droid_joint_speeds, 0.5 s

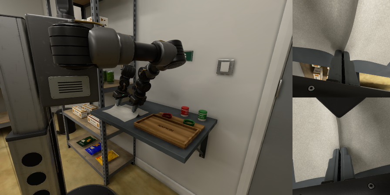R joints 91 -7 -115 94 -41 3 81, 392 138 36, -14 38 -91, 93 36 0, 2. L joints 99 21 -133 133 -73 -5 -52, 326 305 36, -14 38 -92, -93 -37 0, 2. Torso joints 717. Base. Camera 71 -685 377, 43 86 -27, 90 -44 3

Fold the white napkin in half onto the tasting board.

[0.00, 0.00, 0.00, 0.00, 0.00, 0.00, 0.00, 1.00, 0.00, 0.00, 0.00, 0.01, 0.00, 0.00, 0.01, 0.97, 0.000, 0.000, 0.000, 0.000]
